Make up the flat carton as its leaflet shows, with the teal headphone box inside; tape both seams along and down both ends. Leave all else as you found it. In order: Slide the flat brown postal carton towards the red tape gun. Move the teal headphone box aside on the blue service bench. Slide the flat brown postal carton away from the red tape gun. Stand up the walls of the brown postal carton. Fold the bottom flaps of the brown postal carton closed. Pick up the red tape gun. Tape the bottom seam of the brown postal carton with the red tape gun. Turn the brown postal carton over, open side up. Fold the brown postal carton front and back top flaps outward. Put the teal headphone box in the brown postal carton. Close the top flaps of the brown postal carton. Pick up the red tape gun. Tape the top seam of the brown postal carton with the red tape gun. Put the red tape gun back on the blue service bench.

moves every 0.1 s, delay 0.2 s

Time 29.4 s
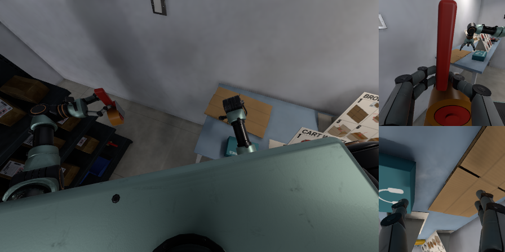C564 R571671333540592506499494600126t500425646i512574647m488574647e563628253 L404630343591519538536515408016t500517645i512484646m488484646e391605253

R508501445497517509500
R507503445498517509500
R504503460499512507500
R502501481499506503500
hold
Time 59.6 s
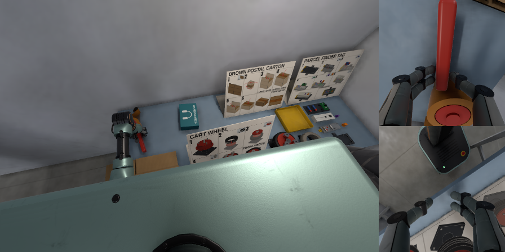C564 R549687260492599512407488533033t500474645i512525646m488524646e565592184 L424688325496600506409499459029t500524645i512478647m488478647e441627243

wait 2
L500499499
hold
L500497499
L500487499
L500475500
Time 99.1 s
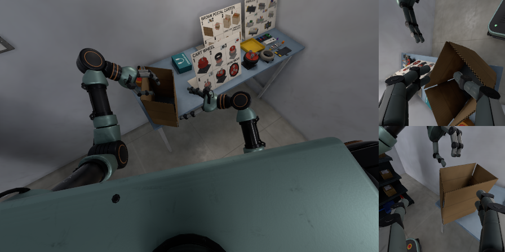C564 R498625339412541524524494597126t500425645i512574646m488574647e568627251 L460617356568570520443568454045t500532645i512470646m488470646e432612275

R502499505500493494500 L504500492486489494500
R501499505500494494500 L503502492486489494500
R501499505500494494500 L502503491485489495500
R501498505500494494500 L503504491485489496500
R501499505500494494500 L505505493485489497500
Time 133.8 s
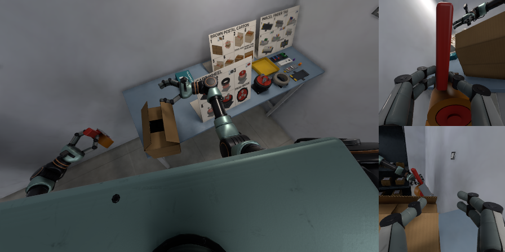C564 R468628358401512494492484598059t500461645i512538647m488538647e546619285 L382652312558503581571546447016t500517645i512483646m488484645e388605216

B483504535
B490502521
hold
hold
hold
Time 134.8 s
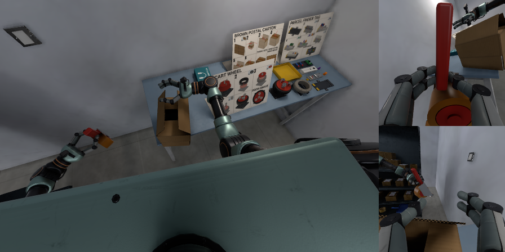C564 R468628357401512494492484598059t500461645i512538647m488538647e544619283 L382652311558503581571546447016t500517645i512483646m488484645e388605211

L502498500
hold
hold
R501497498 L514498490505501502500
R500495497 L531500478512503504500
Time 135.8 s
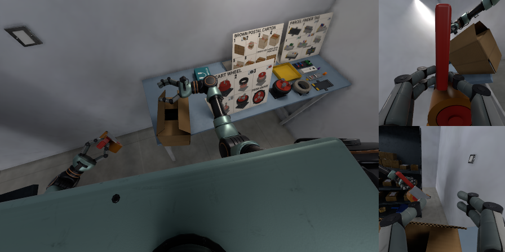C564 R467626357401512493491483598059t500461645i512538647m488538647e543619283 L399653300563490577564563456016t500517645i512483646m488484645e393607203

R504496499502499501500 L542505471516506508500
R506498498 L542506470515506509500
R507499499501499501500 L541508470515507510500
R506499498501500501500 L540510469514508510500
L539512468513509511500
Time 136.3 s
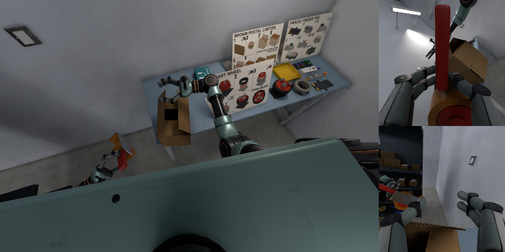C564 R468625356401511492490481598059t500461645i512538647m488538647e544619283 L421656284572479566550581471016t500517645i512483646m488484645e404611196

R500499499499501500500 L539514467511510511500
R498500500499501499500 L537514468510511511500t500481492
R498501500499501499500 L538514469509511510500
R499502500499501500500 L540514470507512510500
R501504500498502500500 L543513473506514511500
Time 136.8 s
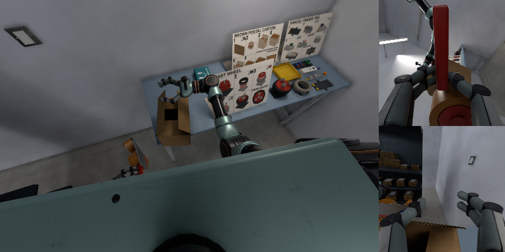C564 R468625356401512493491481598059t500461645i512538647m488538647e544620283 L441664267586482548530594482016t500517645i512483646m488485645e412614192

R502505500 L544510478505515511500
R502505501 L547507482504516510500t500481492i500515494m500512495
R502504501499501500500 L549504487504516509500
R503504501 L551501492503517509500
R503505501499501499500 L552499495502517508500
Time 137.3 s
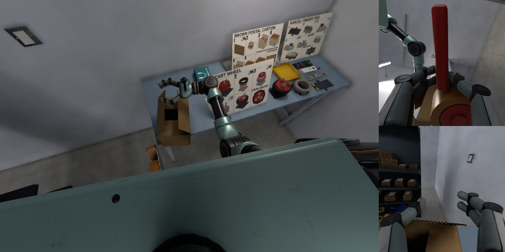C564 R468628357401512495493483598059t500461645i512538647m488538647e543620283 L464670254597494524510599486016t500518645i512483646m488485645e422615189

R504514500 L537499499502512506500t500482492
R504528499 L517499503
R505534499 L502499505
R505531500 L498499504t500481491
R506531499 L499499504
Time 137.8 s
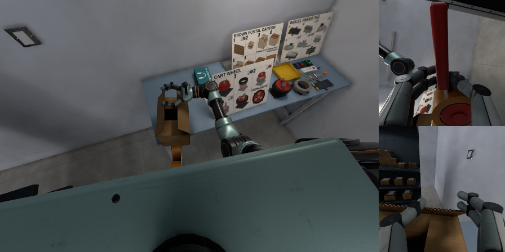C564 R469637358401512495494485599059t500461645i512538647m488538647e544620283 L482671253600503504498599488016t500518645i512484646m488486645e436618190

R507533499 L500499504t500479491i500515494
R505529499 L501498505
R502525499t500498500 L500498504
R500516499 L500499503
L499499501
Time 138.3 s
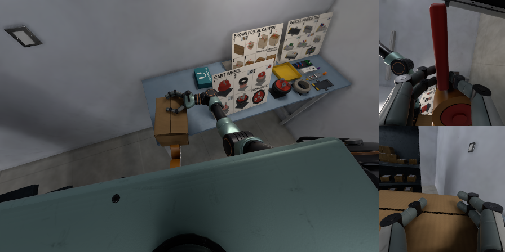C564 R472651358401512495493485599059t500462645i512538647m488538647e546618287 L482671255600503504497599488016t500518645i512484646m488486645e436619192

hold
hold
Rt500498501
hold
Rm500501500
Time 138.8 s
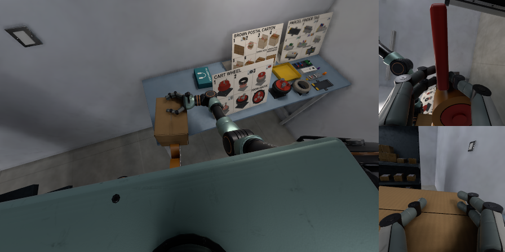C564 R472653359401512495494485599059t500461645i512538647m488538647e546617289 L482671256600503504498599488016t500518645i512484646m488486645e436620193

L499500500
Rt500497500
hold
hold
L495498504505500501500
L490497509508500503500
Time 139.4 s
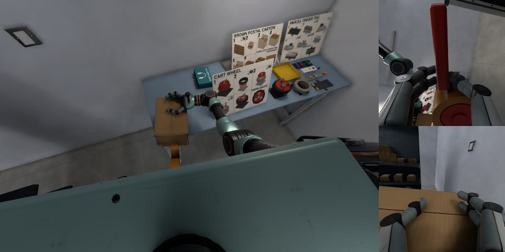C564 R472653359401512495494485599059t500461645i512538647m488538647e546617289 L481671256600503504498599488016t500518645i512484646m488486645e436620193

L491497512507500502500
L496498512
L499499512
L500499511
Rt500497500 L500498508
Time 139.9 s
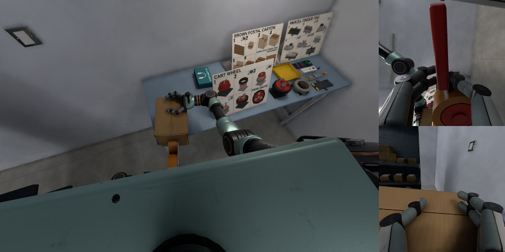C564 R472653359401512495494485599059t500461645i512538647m488538647e546617289 L478671261600505505495600495016t500518645i512484646m488486645e434621196

L500495507
Rt500494501 L500489506
Rt500493501m500499500 L500484505
L500479505500499500500i500516493m500510496
Rt500492500m500498500 L500476505
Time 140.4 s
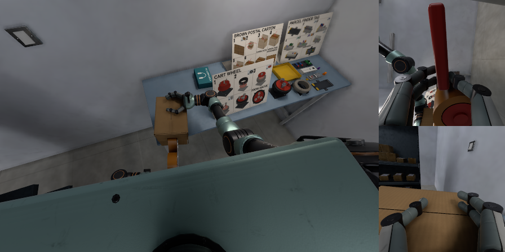C564 R472653359401512496494485599057t500464645i512538647m488539647e546617290 L478668264600505504495600494016t500518645i512483646m488486645e434621197

Rt500491500 L500473504499500500500
L500472504497500500500
Rt500491500m500498500 L500471504495499499500t500478490i500519492m500508497
Rt500491500 L500470504493499499500
Rt500491500m500498500 L500469505489500499500
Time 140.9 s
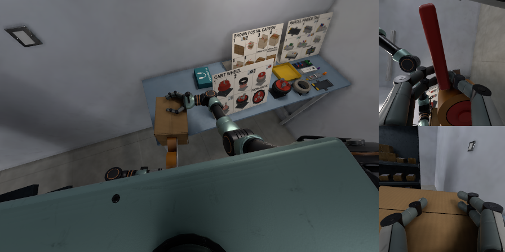C564 R472653359401512496494485599058t500463645i512538647m488539647e546617289 L478656264600506504495599488017t500519645i512482646m488487644e432619192

Rt500491501 L500468506486500499500
Rt500491501 L500467509484499498500
L500467510482499498500
Rt500491500 L500467513481500498500
L499469514482500498500
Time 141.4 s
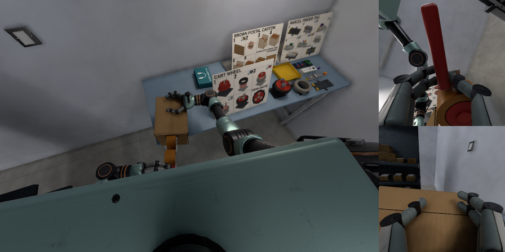C564 R472653359401512496494485599060t500461646i512538647m488538647e546617289 L478640268600505503497592462017t500519645i512482646m488487645e428617189

L499475512486500499500
L500481510489500499500t500477489i500518493
Rt500492500 L500485509491500499500
L500485510491500499500
L499486510491500499500
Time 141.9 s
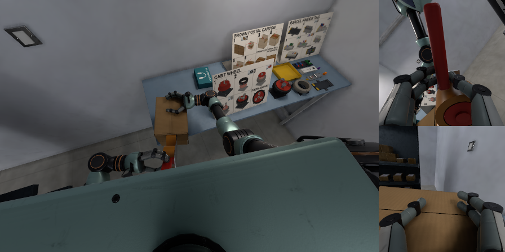C564 R472653359401512496494485599060t500460646i512538647m488538647e546617289 L478628274600504502498578437017t500518645i512483646m488487645e425618193

L499486511490500499500
Rt500493500m500499499 L500487511491500499500
L500487511491500499500t500477489i500519492m500510496
L500487511491500499500
L499488512490500499500
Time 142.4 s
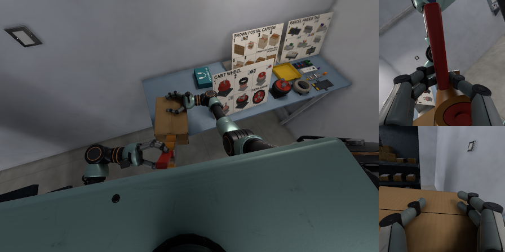C564 R472653359401512496494485599060t500460645i512538647m488538646e546617289 L478621280600503501499565424017t500518645i512482646m488486645e425621199

L499489513490499499500
L499489513490499500500
Rm500500501 L500489513491500500500
L500490513491500499500
Rt500493500 L500491514490500499500
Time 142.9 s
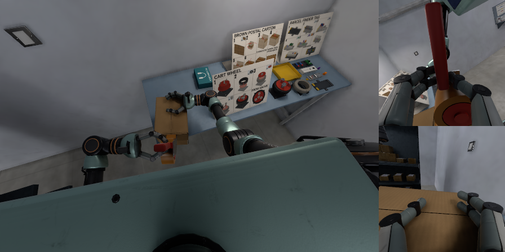C564 R472653359401512496494485599060t500460645i512538647m488537646e546617289 L477616287600502501500549413016t500518645i512483646m488486645e425623207

L499491514490500499500
L499491515490500499500
L499492515491500500500t500476489i500520492m500511496
L499493515490500500500
L499493515490500499500
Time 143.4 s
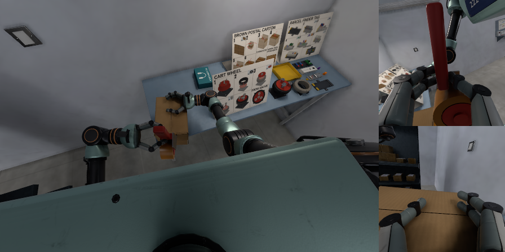C564 R472653359401512496494485599060t500461645i512538647m488538647e546617289 L477611295600501501500531405016t500518645i512483646m488486645e426626216

L500494515490499499500m500512496
Rt500494500 L500495515490499499500
L499496516490500500500
L498495518490500500500t500478489i500519492
Rm500500499 L498495528486500499500
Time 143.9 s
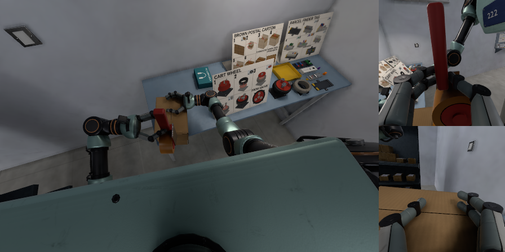C564 R472653359401512496494485599060t500461645i512538647m488538647e546617289 L476609303600500501501513401016t500517645i512482646m488485645e428627225

L497496538484500499500
L497498537489500499500
L498499531
Rt500494501 L499499528
R501503496m500501501 L498498529t500478490i500521492m500510496
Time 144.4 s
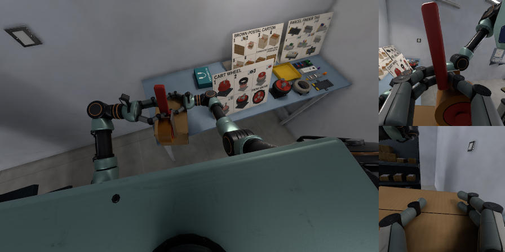C564 R472653358401512496494485599060t500460645i512538647m488538646e546617288 L475607319600499500500490400017t500518645i512481646m488486645e430626241

R504496496 L498499529
R509489497501500498500m500500501 L498502528501499501500t500477489
R519485498501500497500m500499500 L498502525
R529485498501500495500t500503500 L499502520
R538491491501499494500t500505500 L500502514
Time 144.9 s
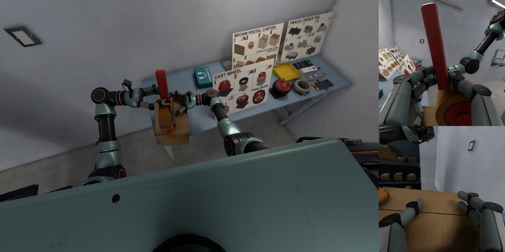C564 R475650358401514496494485599066t500456646i512538647m488539647e548619286 L474606335600498501500490401017t500518645i512482646m488486645e431622256

R541496483501499494500t500505499 L500502510
R536503474500500494500 L499502506
R527508468500500496500 L499502503
R514513474
R504515485
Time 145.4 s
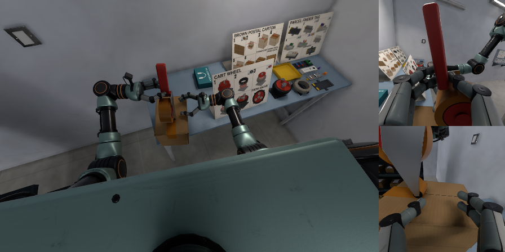C564 R493649350403525496492485599060t500461645i512538647m488538647e560624276 L474606342600499501501490400017t500518645i512482646m488486645e430619263

R500511494
hold
R500506499t500498501
hold
R500506499501500498500t500497501
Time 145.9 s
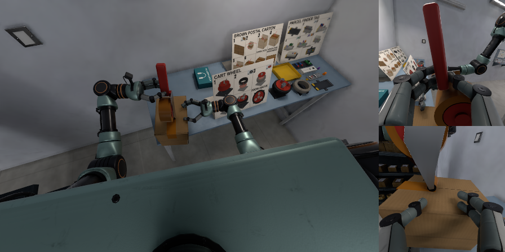C564 R495653345403524495491485599058t500463645i512538647m488538647e563625270 L474606342600499501501491400017t500518645i512482646m488486645e431619265

hold
Rt500496501 L499503498 B500501498
R500506499501499499500 Li500521491m500511496 B501503497
R500506498t500495501 L499503497500499501500 B502504496
R499506498502499499500 L499503497 B502505494
R499506498502499498500t500494501 L499503496501498500500 B502505493
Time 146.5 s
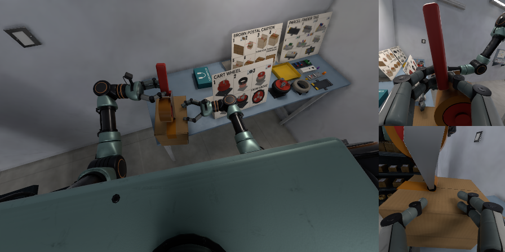C564 R495653345403525494491486599058t500463645i512538647m488538647e563625271 L474606342600499501501491400017t500518645i512482646m488486645e430619265

R499506497502499498500 L499503496501498500500 B502506492
R499506497501498499500t500494500 L499503495500498500500 B502507491
R499506497501498499500 L499503495500498500500 B503509489
R499506497502498499500t500493500 L499503495501498500500 B503510488
R499506496502497499500 L498503495501497500500 B504510488
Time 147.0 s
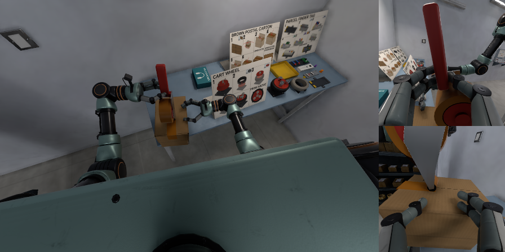C564 R495653344403524492488486598058t500463646i512538647m488538647e563625271 L474606341600499504504491401017t500518645i512482646m488486645e430620262

R499506496501497498500 L499503494500497501500 B504510487
R500506496501497498500t500493501 L500503493500497501500 B504511485
R500506496502497499500 L500503493500497500500 B504513484
R500506495502497499500 L499503492500496500500 B505513483
R499506495501496499500t500492501 L499503492501496500500 B505513483
